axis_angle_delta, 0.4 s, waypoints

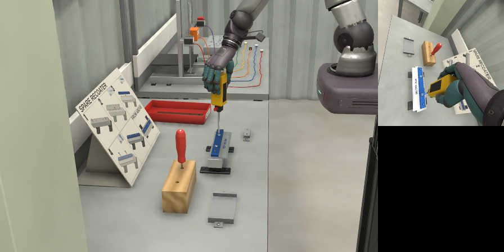R 461 -8 247, 1 0 -100, 58 81 1, 36, tips 7 20 123, 21 69 125, 4 74 126, -13 76 122, -27 68 110. Base. Camera 329 1484 752, 15 -91 -39, -99 -15 -3

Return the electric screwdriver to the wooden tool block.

position: -0.2 -0.1 1.3; rotation: 0.00 0.01 1.00 8.8; gripper: 2.1; thumb: 0.0 2.9 -0.8; index: -0.1 -1.6 -0.5; middle: 0.0 -1.1 -0.2; ring: 0.1 -0.3 0.0; little: 0.0 0.0 0.0
base: 0.0 0.0 0.0
